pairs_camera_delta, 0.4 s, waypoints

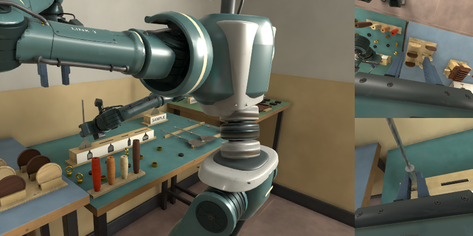R -366 60 1048, -68 27 68, 65 -20 73, 13. L -306 -93 663, -5 95 30, -66 19 -73, 42. Base. Camera 502, 4 -95 -30

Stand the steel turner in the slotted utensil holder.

R: position x=+0 y=+0 z=+0 rotation rx=+0.0 ry=+0.5 rz=+0.1 grip=+29 | L: position x=+0 y=+0 z=+0 | base forward=+0 left=+0 turn_left=+0.0
